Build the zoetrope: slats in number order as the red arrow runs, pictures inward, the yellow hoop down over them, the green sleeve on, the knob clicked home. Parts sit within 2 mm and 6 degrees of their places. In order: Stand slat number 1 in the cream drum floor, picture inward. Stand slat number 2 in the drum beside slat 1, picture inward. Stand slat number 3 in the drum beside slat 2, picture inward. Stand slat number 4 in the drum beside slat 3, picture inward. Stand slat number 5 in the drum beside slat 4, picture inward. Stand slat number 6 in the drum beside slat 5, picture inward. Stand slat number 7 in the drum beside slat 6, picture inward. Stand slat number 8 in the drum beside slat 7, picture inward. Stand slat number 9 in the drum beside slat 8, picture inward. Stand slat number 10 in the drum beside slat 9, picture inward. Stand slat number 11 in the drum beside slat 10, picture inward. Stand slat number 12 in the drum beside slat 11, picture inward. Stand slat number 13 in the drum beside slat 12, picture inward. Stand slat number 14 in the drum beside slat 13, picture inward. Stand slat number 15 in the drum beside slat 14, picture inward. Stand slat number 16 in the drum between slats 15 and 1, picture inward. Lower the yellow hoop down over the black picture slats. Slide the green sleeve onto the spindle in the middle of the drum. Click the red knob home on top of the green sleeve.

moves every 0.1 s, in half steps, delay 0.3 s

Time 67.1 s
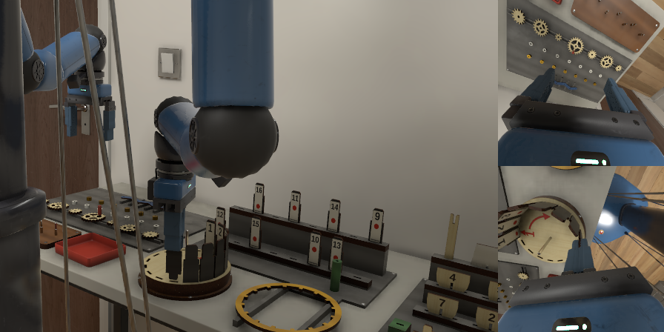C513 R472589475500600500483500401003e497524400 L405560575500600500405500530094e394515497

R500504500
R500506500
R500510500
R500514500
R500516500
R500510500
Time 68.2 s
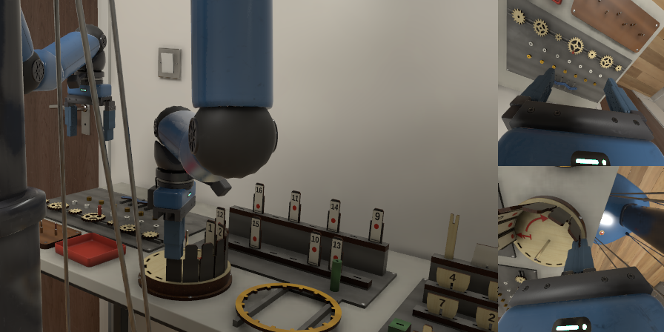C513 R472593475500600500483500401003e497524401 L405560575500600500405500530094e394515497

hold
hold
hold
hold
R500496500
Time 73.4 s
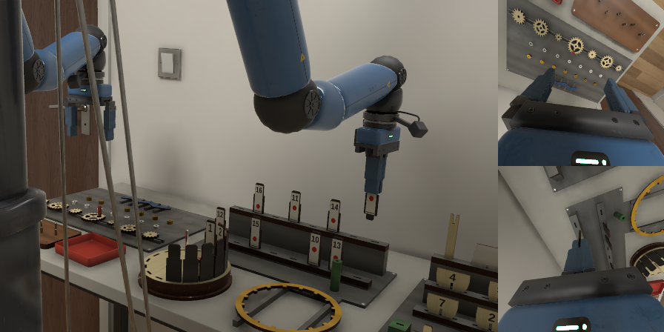C513 R563563510501600501427501432003e513519449 L405560575500600500405500530094e394515497

R384488465506596501500
R386496465505594502500
R391500465505592504500
R393502466504592506500
R392502468504590506500
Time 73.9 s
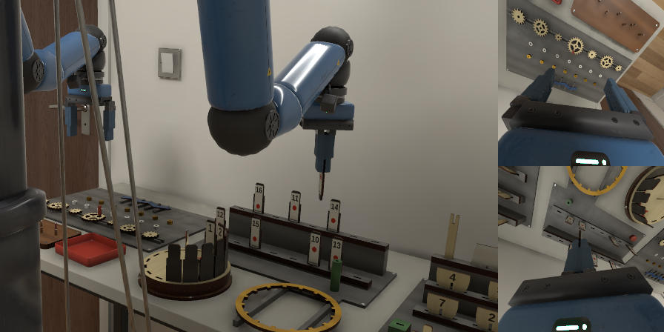C513 R533556501502600504401502511003e497525433 L405560575500600500405500530094e394515497

R396502468503586508500
R400502469501584507500
R402502470500582509500
R402502470500580509500
R404504469499580508500
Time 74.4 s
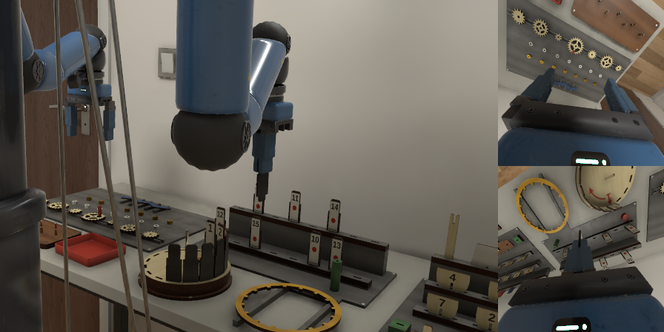C513 R502556491502600505448497585003e490526416 L405560575500600500405500530094e394515497

R406512470496580505500
R406520470494580504500
R409534469494576504500
R420556474494566504500
R437576479497554503500
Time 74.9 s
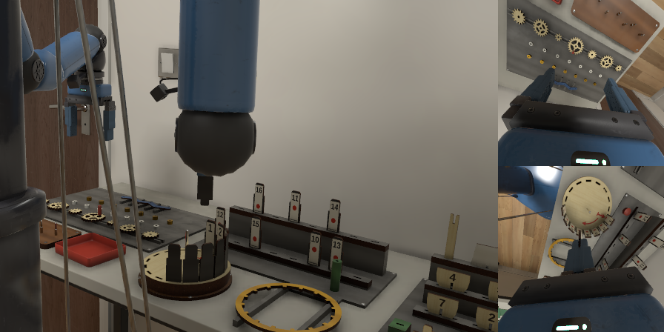C513 R478558484501600503513497599003e493526408 L405560575500600500405500530094e394515497

R459592484499536502500
R480596491500520500500
R493584495
R502564496
R503540499
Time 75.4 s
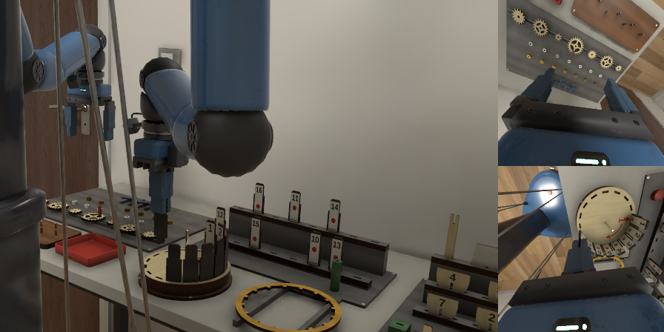C513 R464579479501600499553500585003e497525407 L405560575500600500405500530094e394515497

R500522500
R498510499
R500504500
hold
R500500500
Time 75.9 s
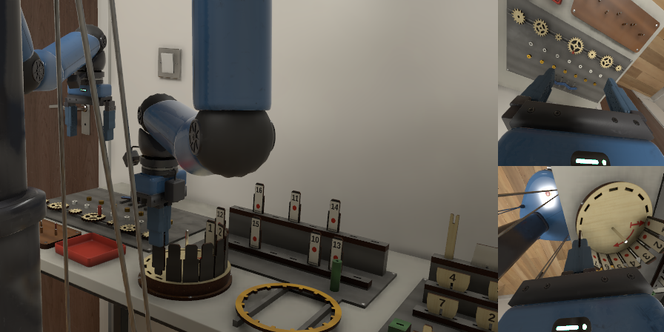C513 R464589478500600500554500584003e497525406 L405560575500600500405500530094e394515497

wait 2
R501502498
R503504499
R503506499
R501510498
R501514498
R500516500
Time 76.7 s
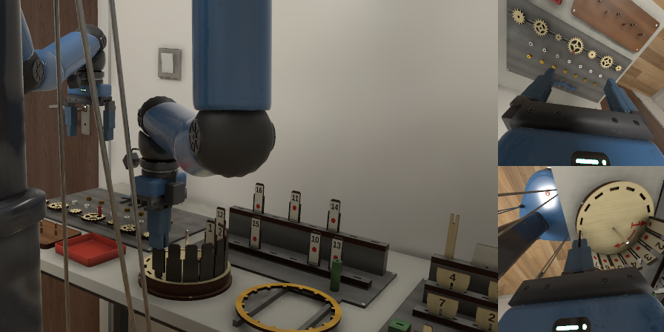C513 R464590478500600500554500584003e497525406 L405560575500600500405500530094e394515497

R500510500
hold
hold
R500500500502500501513
hold
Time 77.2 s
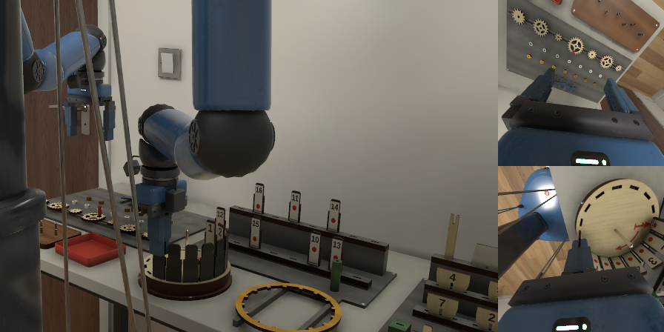C513 R465593478500600500554500584003e497525406 L405560575500600500405500530094e394515497

hold
hold
hold
hold
R498494499
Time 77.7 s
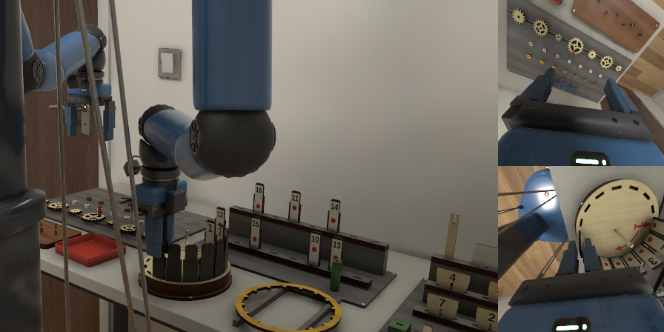C513 R465593478500600501554499584016e497525406 L405560575500600500405500530094e394515497

R498486499
R501472498
R503456499
R509446504
R522440510
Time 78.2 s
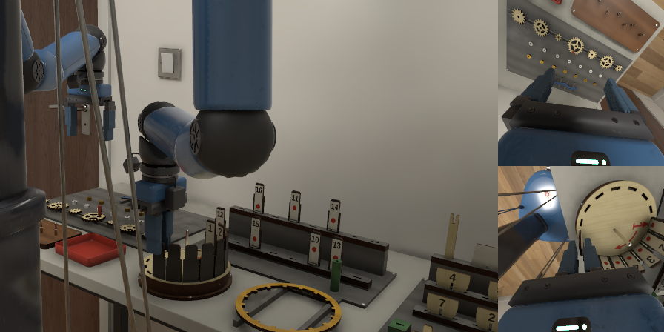C513 R464590478500600501554499584016e497525405 L405560575500600500405500530094e394515497

R541446516
R561460525
R581476534
R599490539
R610498544
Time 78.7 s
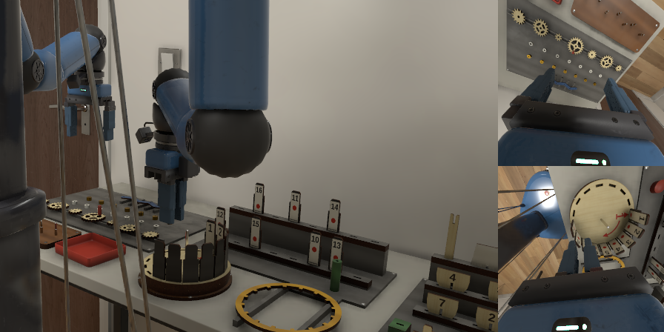C513 R476575483500600501554500584016e495525405 L405560575500600500405500530094e394515497

R613500545
R613500545
R613500545
R613502545
R613502545
